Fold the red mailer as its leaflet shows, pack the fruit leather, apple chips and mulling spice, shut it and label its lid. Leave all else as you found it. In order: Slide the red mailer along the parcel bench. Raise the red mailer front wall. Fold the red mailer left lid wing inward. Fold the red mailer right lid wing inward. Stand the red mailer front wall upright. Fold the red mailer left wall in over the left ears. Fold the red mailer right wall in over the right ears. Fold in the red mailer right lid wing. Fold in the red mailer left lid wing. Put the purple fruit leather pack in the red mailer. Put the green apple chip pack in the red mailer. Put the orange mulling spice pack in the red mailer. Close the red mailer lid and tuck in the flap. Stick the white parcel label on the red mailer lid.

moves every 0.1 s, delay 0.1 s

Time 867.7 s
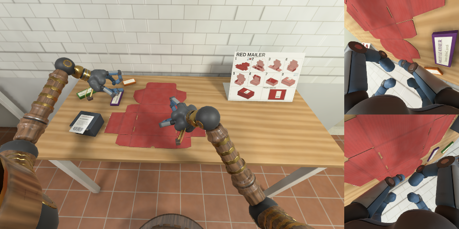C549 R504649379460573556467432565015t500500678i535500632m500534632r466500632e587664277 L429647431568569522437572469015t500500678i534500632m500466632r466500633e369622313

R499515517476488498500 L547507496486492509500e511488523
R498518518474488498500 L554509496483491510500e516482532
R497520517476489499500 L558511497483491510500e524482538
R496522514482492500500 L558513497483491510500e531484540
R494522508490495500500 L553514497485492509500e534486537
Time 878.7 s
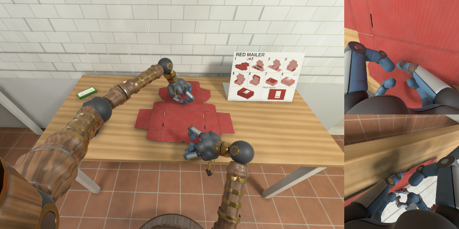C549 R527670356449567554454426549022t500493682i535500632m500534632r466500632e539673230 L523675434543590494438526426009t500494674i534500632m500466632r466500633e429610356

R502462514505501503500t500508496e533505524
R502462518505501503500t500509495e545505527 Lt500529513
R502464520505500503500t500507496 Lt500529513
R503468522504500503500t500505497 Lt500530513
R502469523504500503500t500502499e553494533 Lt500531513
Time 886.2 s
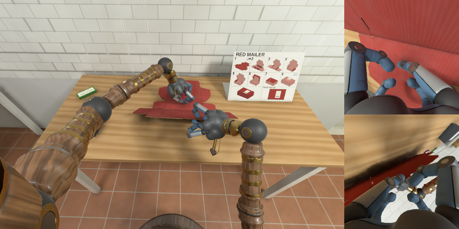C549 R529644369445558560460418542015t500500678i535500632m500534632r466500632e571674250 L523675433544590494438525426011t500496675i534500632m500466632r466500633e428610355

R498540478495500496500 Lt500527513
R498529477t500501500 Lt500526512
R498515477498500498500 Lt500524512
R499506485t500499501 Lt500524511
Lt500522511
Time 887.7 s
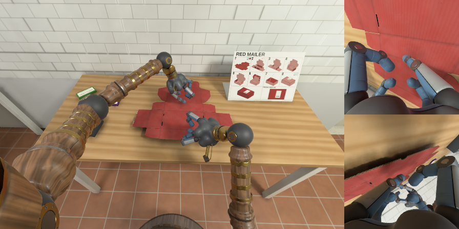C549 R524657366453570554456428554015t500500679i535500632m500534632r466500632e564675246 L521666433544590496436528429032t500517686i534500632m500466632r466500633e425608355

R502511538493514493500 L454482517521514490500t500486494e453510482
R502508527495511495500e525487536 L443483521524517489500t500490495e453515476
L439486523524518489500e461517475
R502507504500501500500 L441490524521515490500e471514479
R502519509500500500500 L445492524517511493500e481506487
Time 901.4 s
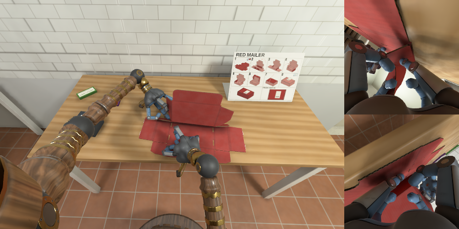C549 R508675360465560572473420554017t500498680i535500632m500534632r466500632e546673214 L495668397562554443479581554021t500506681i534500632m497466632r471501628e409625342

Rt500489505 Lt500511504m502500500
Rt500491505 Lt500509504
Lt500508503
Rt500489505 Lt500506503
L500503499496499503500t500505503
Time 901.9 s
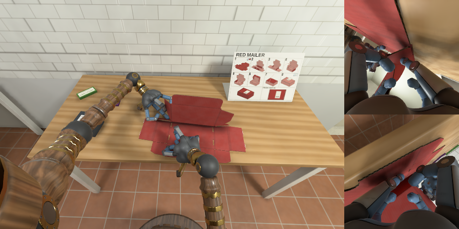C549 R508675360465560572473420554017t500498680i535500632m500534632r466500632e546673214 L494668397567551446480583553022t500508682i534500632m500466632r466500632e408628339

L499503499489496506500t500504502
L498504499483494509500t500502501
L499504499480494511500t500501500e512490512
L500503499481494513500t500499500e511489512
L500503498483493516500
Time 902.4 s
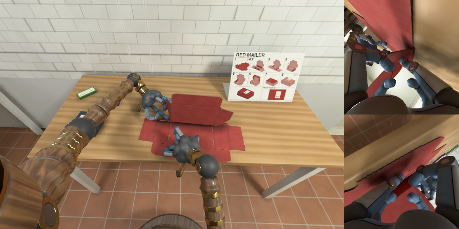C549 R508675359465560572473420554017t500498680i535500632m500534632r466500632e546673214 L493668398566545440467589531020t500505681i534500632m500466632r466500632e411625342

L501501497485492520500t500499500m499500501
L501500496488490524500
L502499496490488525500e492491504
L503499496489486525500e491490503
Rt500490504 L504500495490486523500m501500499
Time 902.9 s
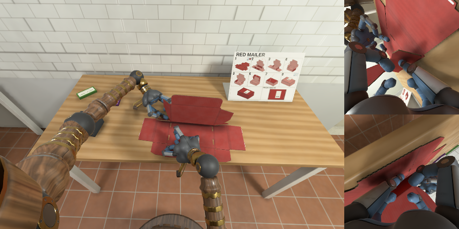C549 R508675359465560572473420554017t500498680i535500632m500534632r466500632e546673214 L493669397559553439433574499015t500500679i534500632m499465633r466500632e410621345

L504501494492488519500
Rt500491504 L504500493495490516500
Rt500493503 L506500492498493513500t500504502
L508501490500496509500
L508502488501498507500
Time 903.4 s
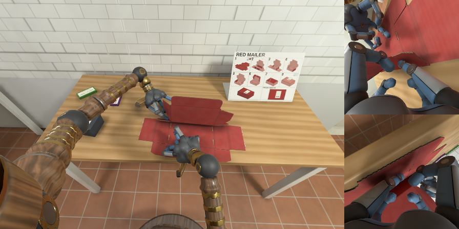C549 R508675359465560571473420554017t500498680i535500632m500534632r466500632e546673214 L494669395551565443415546475012t500497677i534500632m500466632r466500632e406618345

Rt500493503 L508503488503501504500t500508504
L509504489505505500500
Rt500494503 L509505489508509498500t500511506e501500500
L509506488510512496500t500514507e500501500
L508508488509512494500t500515508e501505497
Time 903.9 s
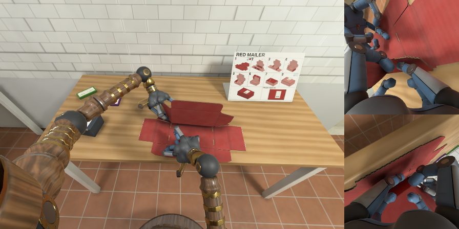C549 R508675359465561571473421554016t500499679i535500632m500534632r466500632e546673214 L497669391546571447412544483007t500492674i534500632m500466632r466500632e404618344

Rt500495503 L508510489506510492500t500516509
L507512490505508491500t500518510
L506515491504508491500t500519511
L505516491506509491500t500522513
Rt500495503 L507520488508510492500t500525514
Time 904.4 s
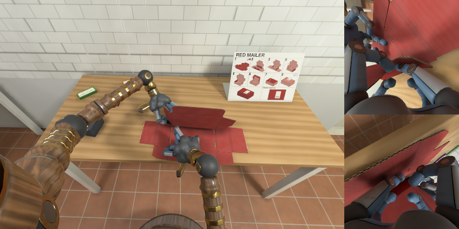C549 R508676360465561571473420554016t500499679i535500632m500534632r466500632e546673214 L500672388547570447419558504003t500488670i534500632m500466632r466500632e404622342

L506519488508508494500t500526515
Lt500533518
Rt500497501 L505514492t500534520
Rt500498501 Lt500536521i500502502
Rt500497501 Lt500539521
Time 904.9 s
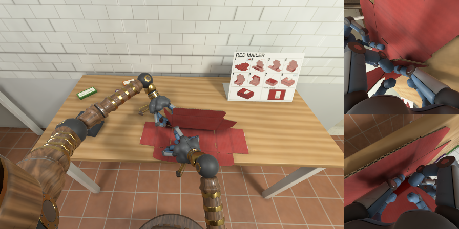C549 R508676360465561571473420554015t500500679i535500632m500534632r466500632e546673214 L501674387548571449425564518000t500482666i535499631m500466632r466500632e404625340

Rt500493503 Lt500543522i500503502
Lt500546522
Lt500546523i499503502
Lt500549523
Lt500548523
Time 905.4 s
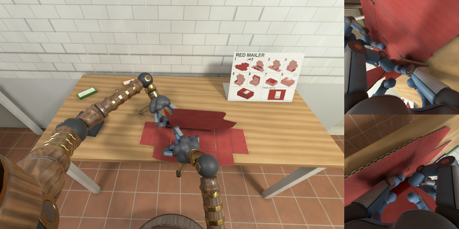C549 R508676360465560571473420554015t500500679i535500632m500534632r466500632e546673214 L501674387549571449426564518000t500484668i535500632m500466632r466500632e404624340

Lt500550523
Lt500549522
Lt500551522
Lt500548522
Lt500550522
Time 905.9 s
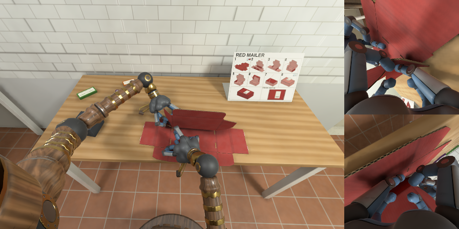C549 R508676360465561571473420554015t500500679i535500632m500534632r466500632e546673215 L501673387549570448426565518000t500486669i534501633m500466632r466500632e404624340

Rt500495503 Lt500551523
Li499500500
Li500499500
hold
Rt500494503 Lt500550522i500499499
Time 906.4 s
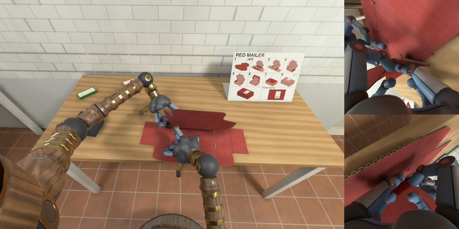C549 R508676360465560571473420554015t500500679i535500632m500534632r466500632e546673215 L501673387549571449426564518001t500486669i534501633m500466632r466500632e404624341

Rt500493503
hold
hold
Rt500494503
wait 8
Rt500495503
hold
Rt500495502
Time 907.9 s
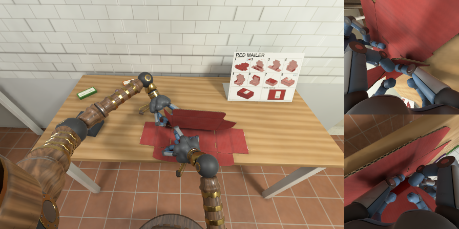C549 R508676360465560571473420554015t500500679i535500632m500534632r466500632e546673215 L501673387549571449426564518001t500486669i534500632m500466632r466500632e404624340

Rt500493503
hold
Rt500495503
hold
Rt500495502
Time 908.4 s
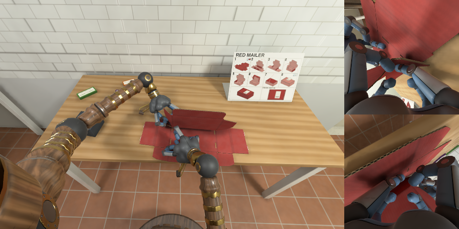C549 R508676360465560571473420554015t500500679i535500632m500534632r466500632e546673215 L501673387549571449426564518001t500486669i534500632m500466632r466500632e404624340

Rt500493503
hold
Rt500494502
Rt500495502
hold
Rt500496502
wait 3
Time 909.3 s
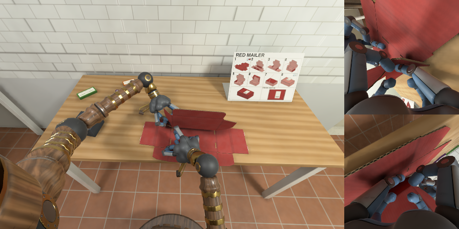C549 R508676360465561571473421554014t500500678i535500632m500534632r466500632e546673215 L501673387549571449426564518001t500486669i534500632m500466632r466500632e404624340

hold
Rt500496503
hold
hold
Rt500495503
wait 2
R501504500t500493503 L502508492493491500500
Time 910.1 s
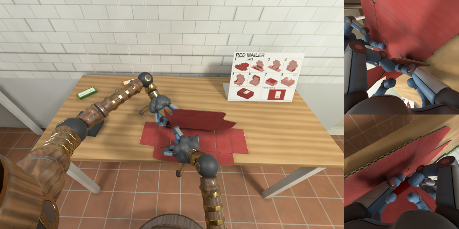C549 R508676360465561571473420554015t500500679i535500632m500534632r466500632e546673215 L501673387549571449426564518001t500486669i534500632m500466632r466500632e404624340

R501506500t500495502e505502501 L501498494486481501500e490514485
R500507500t500493503e508502502 L500496499480475502500t500547519e490513485
R500506501e507501502 L499497503477473504500t500541515
Rt500489506 L498499505478476507500t500538512
Rt500488506 L498500504480481508500t500531509i501499500
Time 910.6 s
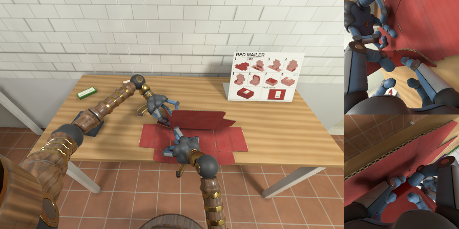C549 R508677360465561571473421554010t500504676i535500632m500534632r466500632e548673214 L501668388566557451425559469027t500512683i534500632m500466632r466500632e400628335

Rt500487506 L499500504482484509500t500525507
Rt500488506 L499500503483486509500t500519506
Rt500486507 L498500504484487509500t500513504
Rt500485507 L498500504484488508500t500509503e499496503
Rt500485507 L498500506484487508500t500506502e498495503
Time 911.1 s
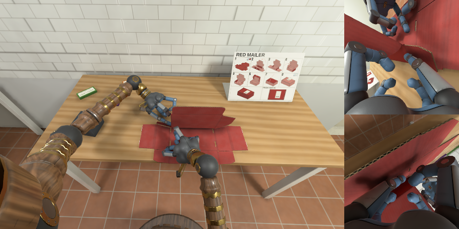C549 R508677360465561571473421554011t500503677i535500632m500534632r466500632e549673214 L500666392571552453433532433039t500524688i535500632m500466632r466499632e399629334

Rt500484508 L497501507483486508500t500501501e499498501
Rt500485508 L496502511481482508500t500497499e497501497
Rt500484508 L495504514481478508500t500495498r497502502e493502494
Rt500484507 L493506516485480508500t500485495r496503502
L492508515490485509500t500483494r496503502
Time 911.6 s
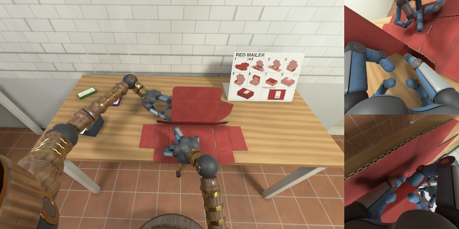C549 R508677360465560572473420554012t500503677i535500632m500534632r466500632e549673215 L498665399576552461454500411037t500522687i534500632m500466632r469499631e396626335

L491510513495491508500t500485494
Rt500481509 L491509510500496506500t500487494r495501502
L495507505501499503500i500500501
Rt500481509 Lr494499502
hold
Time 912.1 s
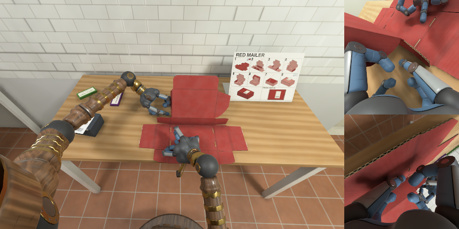C549 R508676360465560572473420554012t500503678i535500632m500534632r466500632e549673215 L494668404572561467465491407016t500501679i534500632m500466632r467502632e393622336

hold
R500500500 L490503501i501500501r495498501
R501494501500500500500t500480509 L480502502
R507494508501502500500t500479508 L476500502
R514497516502505500500t500485505 L475498500500500497500e489499493
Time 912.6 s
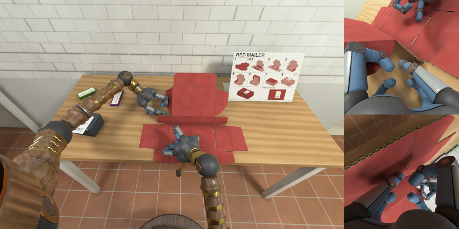C549 R508674361465560572473420553020t500494682i535500632m500534632r466500632e549673215 L489667404572561467465491407015t500500679i534500633m500466632r464500632e392622335

R522500528502508501500t500489504 L471493498507501495500
R527501537503509501500t500488505 L469488497514502493500i500500499r499500501
R527501538503508501500t500490504 L471485493519503493500r502500500
R524502536503507500500t500491503 L476484489522504494500r504500499e475512466
R517506530503504500500t500493502 L486485483521506497500e479509470
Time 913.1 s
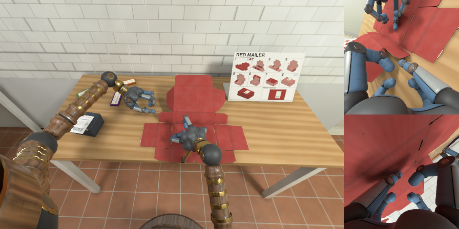C549 R521673377474556579482417553025t500490683i535500632m500534632r466500632e553675226 L473662402577560479462516409015t500500679i534500632m500466632r462500633e381625323

R509509523t500499501 L495486479518507500500e485506476
R504509516t500499501 L500487477517508501500e488506479
R500507511t500498501 L501488477516509501500e490506481
R495504512t500496502 L499489481515509501500e491504484
R491503516t500496502 L498489486515508501500e493501487
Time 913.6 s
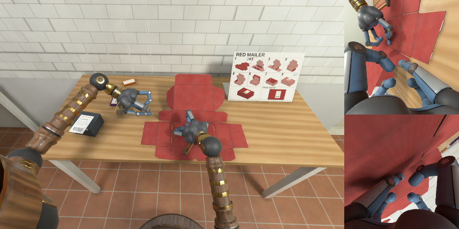C549 R523675387476554580483416552018t500497680i535500632m500534632r466500632e557676235 L471655392575565490450546427015t500500679i534500632m500466632r465500632e371629309

R488502521t500496502 L496491493513507501500e495500492
R486502523 L493493499511506501500e496498497
R485502525t500497501 L491495507508505500500
R485502526t500497501 L489496514505503500500
R485502526 L488498519
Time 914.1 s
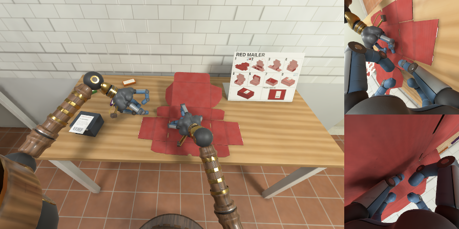C549 R516675400476554580483416552016t500499679i535500632m500534632r466500632e562675249 L467651392573568496442559444015t500500679i534500632m500466632r465500632e368629305

R486501524t500496502 L488499522
R488501521t500496502 L489500520
R490501517t500497502 L491500516
R493501512 L493499511
R495501507 L496499506
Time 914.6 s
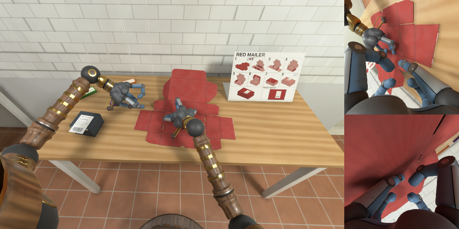C549 R510675411476554580483416552015t500499679i535500632m500534632r466500632e566672263 L460651402573568496442560445015t500500679i534500632m500466632r465500632e369625310

Rt500496502
hold
L501499499
Rt500497502
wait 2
L501500499
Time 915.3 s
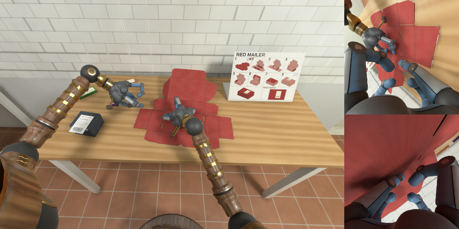C549 R509675412476554581483416551016t500499680i535500632m500534632r466500632e567671265 L459651404573568496442560445015t500500679i534500632m500466632r465500632e369624311

R501500500t500496502 L501500500
Le499496503
hold
hold
hold
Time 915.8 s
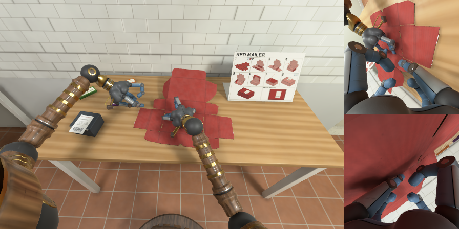C549 R509675412476554581483416551016t500499680i535500632m500534632r466500632e567671265 L460651404573568496442560445015t500500679i534500632m500466632r465500632e369623312

Re504499503
Rt500496501e509498505
Re512497507
Rt500497501e514497508
Rt500498501e515496509
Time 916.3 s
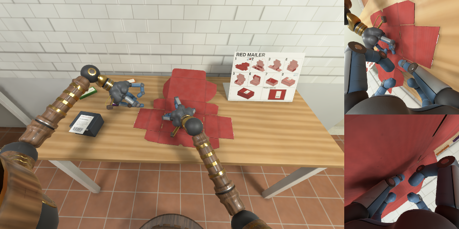C549 R509675412476554581483416551015t500500679i535500632m500534632r466500632e570671267 L460651404573568496442560445015t500500679i534500632m500466632r465500632e369623312

Re516496509
Re517495509
Re518494510
Re520493512
Re522492513
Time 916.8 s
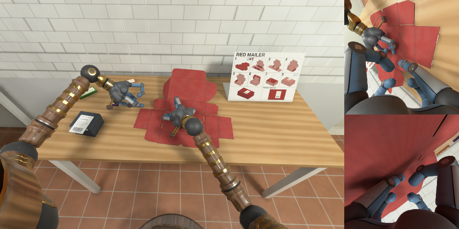C549 R509675412476554581483416551015t500500678i535500632m500534632r466500632e578668270 L460651404573568496442560445015t500500679i534500632m500466632r465500632e369623312

Re522490514
Re523488515
Re524487517
Re525486518
Re525484519
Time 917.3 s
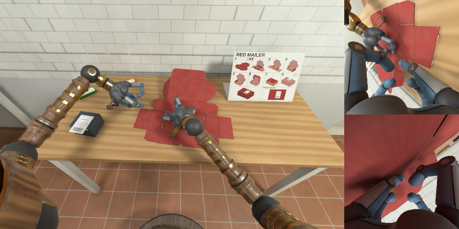C549 R509675412476554581483416551014t500500678i535500632m500534632r466500632e589664277 L459651404573568496442560445015t500500679i534500632m500466632r465500632e369623312

Re522484518
Rt500496502
hold
hold
R517488488497496499500e523491499
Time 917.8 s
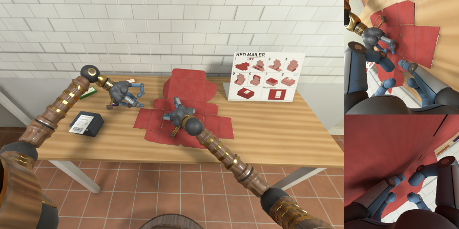C549 R509675412476554581483416551014t500500678i535500632m500534632r466500632e598658283 L459651404573568496442560445015t500500679i534500632m500466632r465500632e369623311

R535476477494491498500e544483496
R544473475494489499500t500501500e551479492
R543476478495489500500t500503499e551477491 L503499497
R546480481497489500500e551475486 L506501490503498501500
R551482484499489500500e551473479 L513502480505495501500
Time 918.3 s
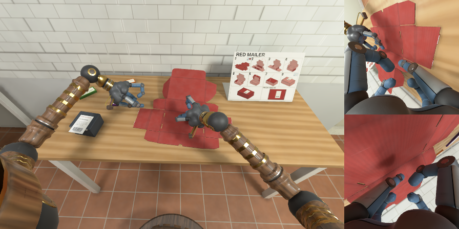C549 R527664401465560572473420554016t500499679i535500632m500534632r466500632e617651278 L460651403573568497442560445015t500500679i534500632m500466632r465500632e368623311

R553483488501489501500e550470476 L522503468508491501500
R554485491503490502500e549467475 L530505458510489502500
R553488495504490503500e545465478 L537506454512487502500
R550490499504489503500e540462482 L541507454513486501500
R545492504504489503500e533463490 L542508456512487501500
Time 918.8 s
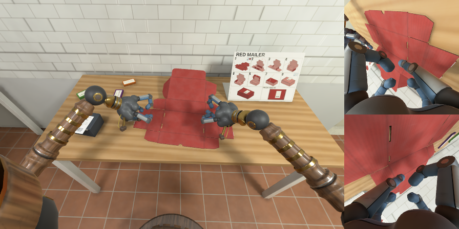C549 R555657397450556566466417545015t500500679i535500632m500534632r466500632e643636264 L475655384569568524451568446015t500500679i534500632m500466632r465500632e368638290

R538494509504489503500 L542508462510489502500
R532497516505489503500 L540508469509490502500e517519480
R528499528505489504500 L536508477507491502500e515513489
R524502537505489504500 L532509482505493502500e523517492
R522504540505490504500 L531509485505494502500e529520492
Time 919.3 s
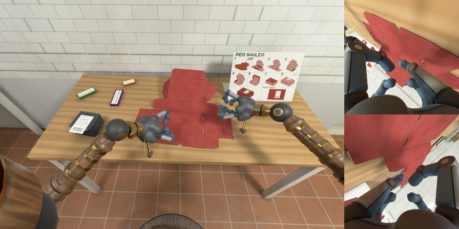C549 R573656407434547559463412530015t500500679i535500632m500534632r466500632e653622265 L496659368559564549460577450015t500500679i534500632m500466632r465500632e380654272

R520504539505491504500 L532510484505494502500e531520493
R519504539505492504500 L534511483505493502500e531519496
R516505534504494503500 L534512483504493502500e524512506
R509504523503498501500 L532513484503495503500e515504518
R502502515503501500500 L528515487503496502500e512502519
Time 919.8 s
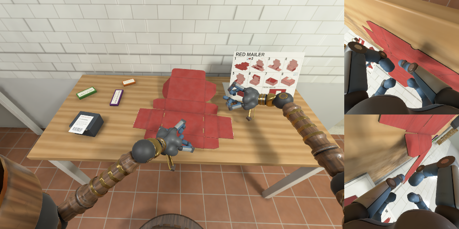C549 R582658425422538550466408518015t500500679i535500632m500534632r466500632e641625286 L513665361551561561463579451015t500500679i534500632m500466632r465500632e394663269

R498502511503502499500 L521515491e511503510
R495502509 L514514495
R494501509502502499500 L509513498
R492501509502502499500 L506513499
R490500508502502499500 L502511499
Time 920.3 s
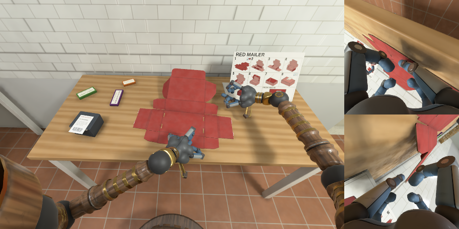C549 R581660433423536553466407514015t500500679i535500632m500534632r466500632e636625291 L524674357548560564464580452015t500500679i534500632m500466632r465500632e399665274

R490499507502502498500 L500509499
R488500505501502499500 L499508499e497498504
R489500504501502499500 L499507500t500504502e497497507
Lt500507504
Lt500509505
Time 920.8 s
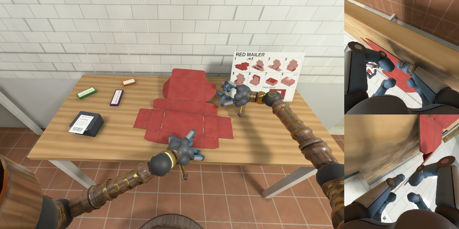C549 R576660437426536557464407513015t500500679i535500632m500534632r466500632e634626293 L525677357548560564464580452007t500492674i534500632m500466632r465500632e398664275

Lt500510506
Lt500512507
Lt500513507
Lt500514508
R498498500 Lt500515508
Lt500516509
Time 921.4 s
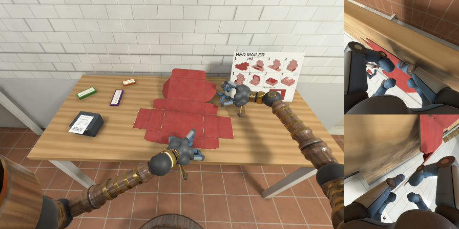C549 R577660437426536557464407513015t500500679i535500632m500534632r466500632e634626293 L525677357548560564464580452008t500494675i534500632m500466632r465500632e398664276

Lt500514507
Lt500515508
L499504500499500501500t500516508
R499499499 Lt500517508
R493499501 Lt500521510
R485499503 Lt500520510
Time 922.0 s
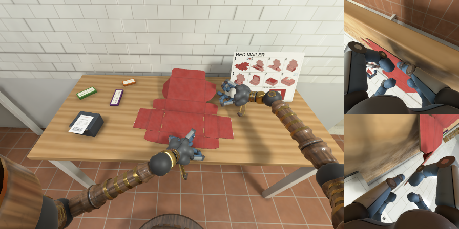C549 R576660437426536557464407513015t500500679i535500632m500534632r466500632e634626293 L525677357548560564463580452009t500494675i534500632m500466632r465500632e398664276

R482498502 Lt500522510
R484497500499499501500 L499505500t500520509
R490490495500495505500 Lt500521509
R495481489503490509500e493501507 Lt500524511
R498477483503486510500 Lt500523511
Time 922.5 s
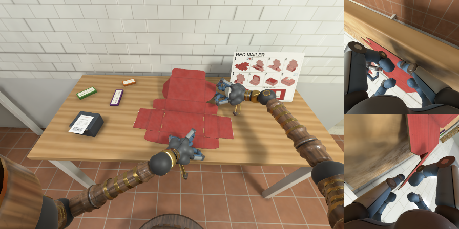C549 R569658437423534554467406512015t500500679i535500632m500534632r466500632e632627296 L525677357548560564464580452011t500496676i534500632m500466632r465500632e398664276

R497476480502483509500
R496477477499482508500 Lt500524511
R495478474497481506500 Lt500526511
R494481471494481503500
R494484469491481501500t500500499e499477519 Lt500527511
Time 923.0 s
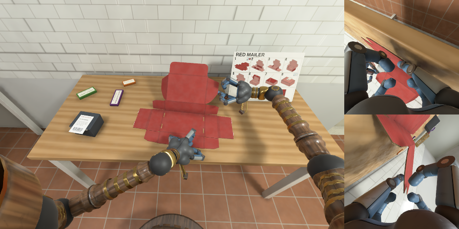C549 R567646425406520528480402503015t500499679i535500632m500534632r466500632e629624301 L525677357548560564464580452011t500496677i534500632m500466632r465500632e398664276

R493488467491482499500e501480514 Lt500528512
R492491466494484496500t500501499e505485507 Lt500528512
R490496465497486494500e506492501
R489500467499488495500t500502499e504497499 Lt500529512
R491501478499492497500e501498501
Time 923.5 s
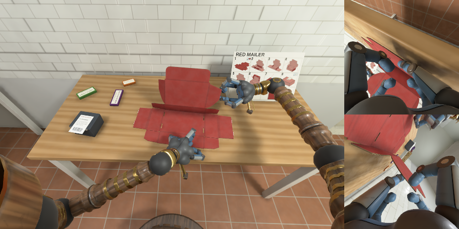C549 R563641406403526497474404509015t500500678i535500632m500534632r466500632e632616304 L525676357548560564464580452013t500498677i534500632m500466632r465500632e398664276

R496500491499496499500 Lt500530512
hold
Lt500531512
hold
R497501494501499499500 Lt500532512
